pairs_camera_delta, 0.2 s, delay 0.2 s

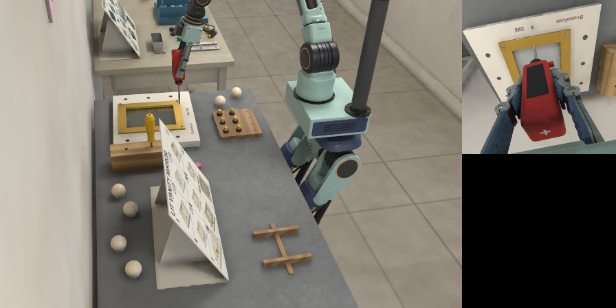R -190 -311 1895, -30 81 50, 27 58 -77, 41. Base. Camera 1109, 3 -80 -59

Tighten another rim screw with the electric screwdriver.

position x=-12 y=-43 z=+68 rotation rx=+0.0 ry=-0.2 rz=+0.3 grip=-9
